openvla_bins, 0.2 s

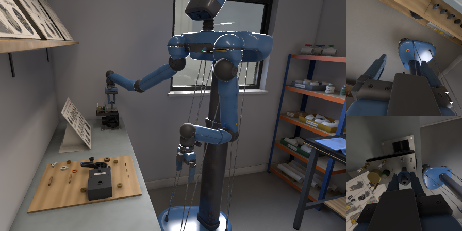R -510 -111 1870, -3 95 29, 95 -6 30, 34. L 58 284 1115, -4 95 30, -53 -27 80, 94. Base. Camera 1541, 4 -95 -30

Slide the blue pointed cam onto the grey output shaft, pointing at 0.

127 143 133 128 128 128 0 128 128 128 128 128 128 255 128 128 128
